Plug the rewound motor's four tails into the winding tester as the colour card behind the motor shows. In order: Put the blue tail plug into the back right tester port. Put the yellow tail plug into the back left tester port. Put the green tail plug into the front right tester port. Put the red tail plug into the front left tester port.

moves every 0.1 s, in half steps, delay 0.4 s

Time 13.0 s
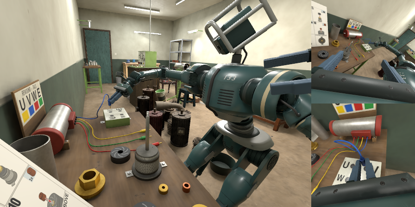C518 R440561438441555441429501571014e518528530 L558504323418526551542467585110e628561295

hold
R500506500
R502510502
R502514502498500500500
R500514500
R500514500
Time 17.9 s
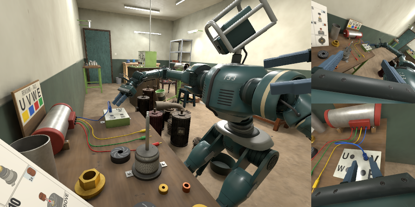C518 R448564442448568448432504573034e520528532 L558504323418526551542467585110e628561295

R540492450523506467500
R541498444523508467500
R540502442523508467500
R540506438523506467500
R538510438523506467500e456474404
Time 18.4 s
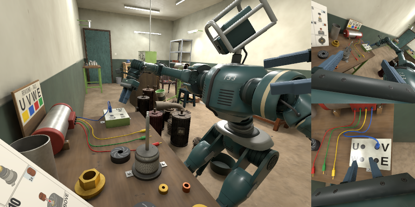C518 R459559433469589467438507578034e508520521 L558504323418526551542467585110e628561295

R538516438523506467500e464478405
R536520441523506469500
R537526447523506467500
R536528451523508467500
R535532457523508467500
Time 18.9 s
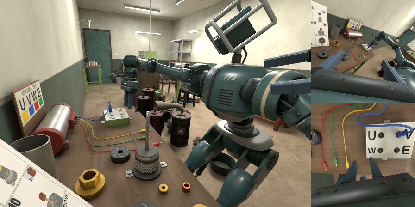C518 R469560418496599489446507584034e494513498 L558504323418527551542467585110e628561295

R534534463523506469500
R532540476523506469500
R530542486521506470500
R525536493518506474500
R518526499513504481500
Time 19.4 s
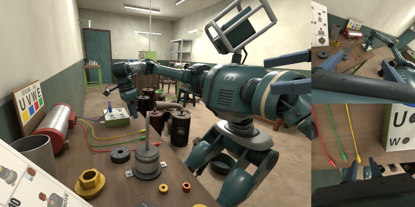C518 R479567405526596509453504588034e488514473 L558504323418527551542467585110e628561295

R509514503506502491500
hold
R500500500
hold
R502502500
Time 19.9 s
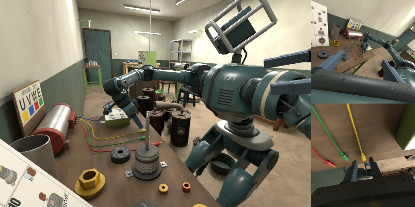C518 R485576402547586522457500591034e487521459 L558504323418527551542467585110e628561295

R509510503
R516522507500502500500
R518528509
R516528507500502500491
R513522506
R509516504
R505508503
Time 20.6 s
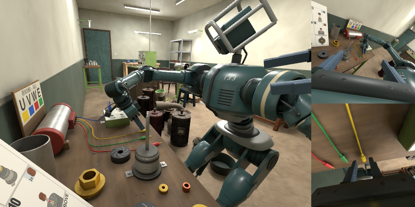C518 R487578403547586522458500591034e487523461 L558504323418526551542467585110e628561295

hold
R500500500
R500500498500500500482
hold
hold
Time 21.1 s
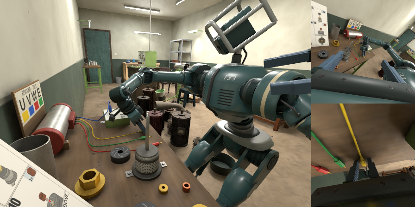C518 R490583404547586522459500591025e487525463 L558504323418526551542467585110e628561295

hold
hold
hold
R500484502495498507500
R496466503490496514500
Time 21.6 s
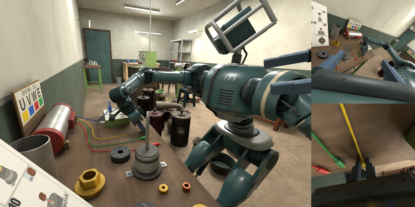C518 R490583404547586522459500591014e487525463 L558504323418526551542467585110e628561295

R491446504484494521500
R483438507481494528500
R476438512477494531500
R468442516477492533500
R461450519477492533500
R457456520479492532500
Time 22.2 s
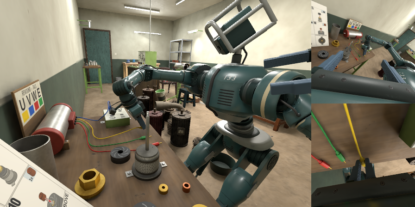C518 R489577404538591517456502590014e487521468 L558504323418526551542467585110e628561295

R453462523477494531500
R450466525477494531500
R446474528477494533500e522494565
R444478526479492532500
R444484526479492532500
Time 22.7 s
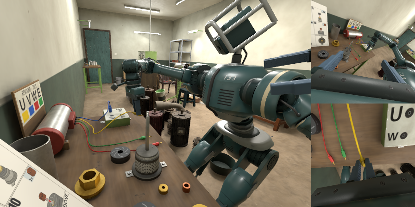C518 R479562409507600497448506585014e490512486 L558504323418526551542467585110e628561295

R444488528477494533500
R446496528477494533500
R448500526477492531500
R451504523477492531500
R453508523477494533500
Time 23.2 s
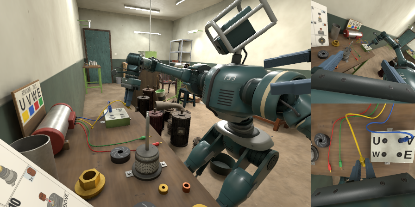C518 R465556416479595476441507580014e496513503 L558504323418526551542467585110e628561295

R459514520477494533500
R464518517477492533500
R472522513477492533500
R479524510479494530500
R489522504482496526500
